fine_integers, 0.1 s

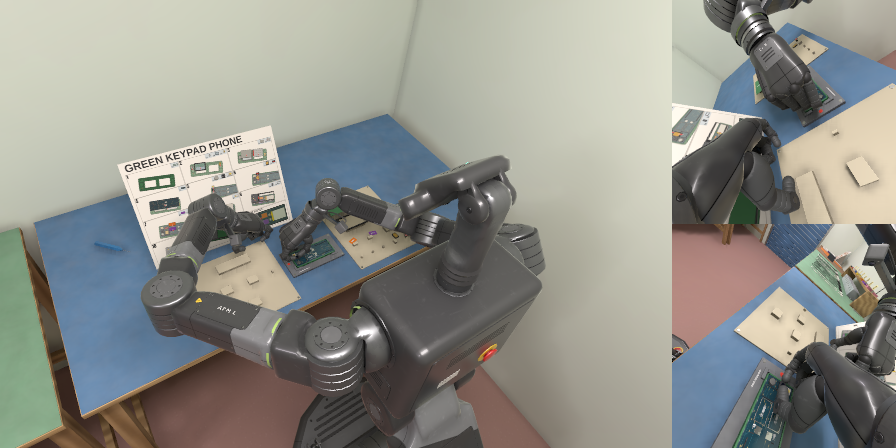R 446 52 17, -2 0 -100, 1 100 0, 0, tips 18 35 106, 18 56 108, 7 44 66, -10 41 60, -22 41 54. L 533 145 32, 0 0 -100, -9 100 0, 29, tips 16 -16 107, 16 -78 108, 6 -44 74, -10 -40 66, -22 -39 60. Base. Camera -212 437 1015, 53 -41 -74, -54 -84 9
44639,5191,1674,-85,-31205,70,0,1752,3528,10646,1849,5597,10836,665,4376,6623,-983,4087,5963,-2170,4059,5409,53277,14539,3172,1355,-31372,23,2947,1560,-1626,10678,1615,-7792,10794,624,-4353,7377,-999,-4015,6600,-2166,-3919,5964,0,0,0

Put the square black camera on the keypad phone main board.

44816,5529,1394,-111,-31260,3,0,1790,3883,10493,1863,5306,10685,660,4378,6614,-992,4106,5949,-2138,4057,5399,53273,14523,3180,1357,-31375,3,2981,1540,-1691,10662,1571,-7744,10788,626,-4313,7358,-1000,-4014,6606,-2137,-3884,5936,8,-16,1
